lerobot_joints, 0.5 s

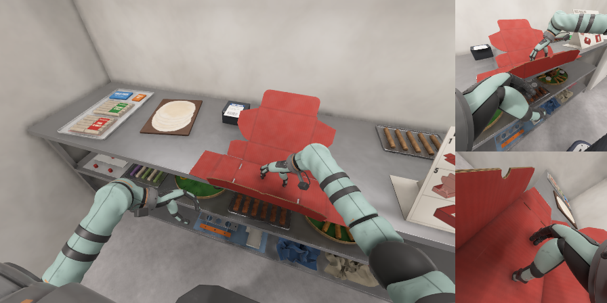R joints 53 9 -30 57 81 -79 -28, 549 14 874, 6 0 -100, 19 98 1, 68, tips 11 -2 104, 18 80 105, 3 78 105. L joints -13 29 9 128 96 -86 36, 310 222 928, -15 -65 -75, -97 23 0, 35, tips 15 -16 105, 18 -62 105, 4 -65 108. Torso joints 308. Base. Head 19 41. Camera 101 28 1441, 67 24 -70, 32 -95 -2
{"right_j1.pos": 53.1, "right_j2.pos": 9.0, "right_j3.pos": -29.7, "right_j4.pos": 56.9, "right_j5.pos": 80.8, "right_j6.pos": -79.0, "right_j7.pos": -28.3, "right_grip.pos": 85, "right_thumb_x.pos": 11.4, "right_thumb_y.pos": -1.6, "right_thumb_z.pos": 103.9, "right_index_x.pos": 17.6, "right_index_y.pos": 79.8, "right_index_z.pos": 105.0, "right_middle_x.pos": 3.5, "right_middle_y.pos": 78.5, "right_middle_z.pos": 104.6, "left_j1.pos": -13.0, "left_j2.pos": 29.4, "left_j3.pos": 9.1, "left_j4.pos": 128.2, "left_j5.pos": 96.3, "left_j6.pos": -85.7, "left_j7.pos": 35.7, "left_grip.pos": 43, "left_thumb_x.pos": 15.3, "left_thumb_y.pos": -16.2, "left_thumb_z.pos": 104.6, "left_index_x.pos": 17.7, "left_index_y.pos": -62.1, "left_index_z.pos": 105.0, "left_middle_x.pos": 3.5, "left_middle_y.pos": -64.6, "left_middle_z.pos": 107.5, "t1.pos": 308.3, "forward.pos": 0.0, "left.pos": 0.0, "turn_left.pos": 0.0, "pan.pos": 19.0, "tilt.pos": 41.2}

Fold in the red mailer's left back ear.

{"right_j1.pos": 53.0, "right_j2.pos": 8.6, "right_j3.pos": -29.8, "right_j4.pos": 55.3, "right_j5.pos": 80.4, "right_j6.pos": -78.4, "right_j7.pos": -29.4, "right_grip.pos": 82, "right_thumb_x.pos": 12.4, "right_thumb_y.pos": -0.2, "right_thumb_z.pos": 104.1, "right_index_x.pos": 17.7, "right_index_y.pos": 77.8, "right_index_z.pos": 105.9, "right_middle_x.pos": 3.4, "right_middle_y.pos": 78.5, "right_middle_z.pos": 105.4, "left_j1.pos": 4.8, "left_j2.pos": 39.1, "left_j3.pos": 8.0, "left_j4.pos": 110.8, "left_j5.pos": 96.6, "left_j6.pos": -90.2, "left_j7.pos": 37.8, "left_grip.pos": 39, "left_thumb_x.pos": 15.4, "left_thumb_y.pos": -16.6, "left_thumb_z.pos": 104.3, "left_index_x.pos": 17.6, "left_index_y.pos": -61.5, "left_index_z.pos": 104.9, "left_middle_x.pos": 3.0, "left_middle_y.pos": -60.7, "left_middle_z.pos": 105.7, "t1.pos": 308.4, "forward.pos": 0.1, "left.pos": -0.1, "turn_left.pos": 0.0, "pan.pos": 18.8, "tilt.pos": 41.3}
